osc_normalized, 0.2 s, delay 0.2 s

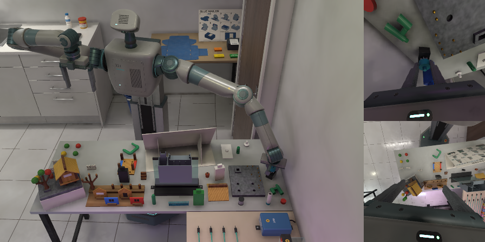R 425 -120 585, 0 0 -100, 0 100 0, 128. L 247 871 73, -49 6 -87, -13 -99 0, 37. Base. Camera 1633 744 1491, -74 -22 -63, -26 96 -2

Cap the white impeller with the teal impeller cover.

[-0.002, -0.005, 0.000, 0.000, 0.000, 0.000, -1.00, 0.000, -0.001, -0.019, 0.000, 0.000, 0.000, 1.00, 0.000, 0.000, 0.000]
